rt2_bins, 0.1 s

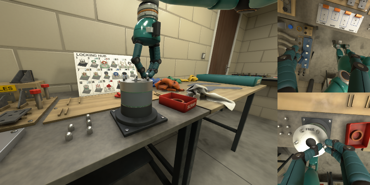R 398 -280 1000, 0 0 -100, -7 -100 0, 4, tips 0 -11 145, 12 11 146, -12 9 146. L 339 403 1263, 0 0 -100, 0 -100 0, 126, tips 0 75 145, 12 -74 147, -12 -74 147. Base. Head -40 15. Camera 174 -60 1018, 74 -62 -26, -64 -77 0

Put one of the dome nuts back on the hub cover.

0 128 128 128 127 126 171 233 128 127 128 128 129 128 128 130 128 128 128 128 128 128 128 0 128 128 128 128 128 128 128 128 128 128 128 128 128 128
